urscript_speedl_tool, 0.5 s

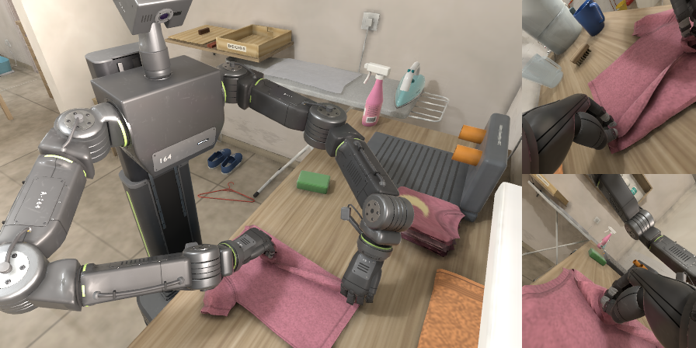R -5 614 488, 30 90 32, 62 -44 65, 0, tips 13 41 101, 18 46 105, 3 47 104, -11 43 103, -23 45 92. L 192 617 384, 12 98 17, 57 -21 80, 0, tips 14 -37 103, 18 -48 106, 3 -44 105, -11 -40 102, -23 -41 92. Base. Camera 647, 0 62 79, 100 0 0

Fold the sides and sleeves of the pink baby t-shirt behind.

speedl(in_tool([0.000, 0.020, -0.016, 0.00, 0.00, 0.00]), a=5) # right
rq_move(254) # right
set_thumb([0.000, 0.000, 0.000]) # right
set_index([0.000, 0.000, 0.000]) # right
set_middle([0.000, 0.000, 0.000]) # right
set_ring([0.000, 0.000, 0.000]) # right
set_little([0.000, 0.000, 0.000]) # right
speedl(in_tool([0.000, 0.015, -0.010, 0.00, 0.00, 0.00]), a=5) # left
rq_move(255) # left
set_thumb([0.000, 0.000, 0.000]) # left
set_index([0.000, 0.000, 0.000]) # left
set_middle([0.000, 0.000, 0.000]) # left
set_ring([0.000, 0.000, 0.000]) # left
set_little([0.000, 0.000, 0.000]) # left
set_base([0.000, 0.000, 0.000])
